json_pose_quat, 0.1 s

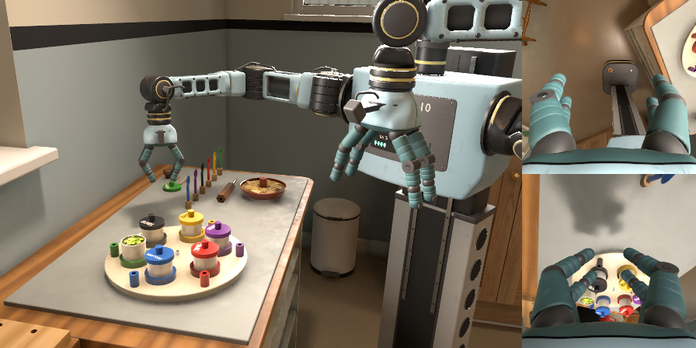R 375 -527 156, 4 10 -99, -88 47 1, 37, tips 19 -27 131, 19 27 131, -19 26 131, -19 -26 131. L 411 139 335, 0 0 -100, 0 -100 0, 112, tips 19 66 131, 19 -66 131, -19 -66 131, -19 66 131. Base. Camera 964 482 561, -64 -69 -33, -74 67 2
{"right": {"position": [0.375, -0.527, 0.156], "rotation": [0.044, -0.515, 0.856, 0.030], "gripper": 0.037, "thumb": [0.019, -0.027, 0.131], "index": [0.019, 0.027, 0.131], "middle": [-0.019, 0.026, 0.131], "ring": [-0.019, -0.026, 0.131]}, "left": {"position": [0.411, 0.139, 0.335], "rotation": [0.001, -1.000, 0.000, 0.001], "gripper": 0.112, "thumb": [0.019, 0.066, 0.131], "index": [0.019, -0.066, 0.131], "middle": [-0.019, -0.066, 0.131], "ring": [-0.019, 0.066, 0.131]}, "base": [0.000, 0.000, 0.000]}

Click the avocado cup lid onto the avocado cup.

{"right": {"position": [0.350, -0.596, 0.150], "rotation": [0.032, -0.493, 0.869, 0.020], "thumb": [0.019, -0.026, 0.131], "ring": [-0.019, -0.026, 0.130]}}
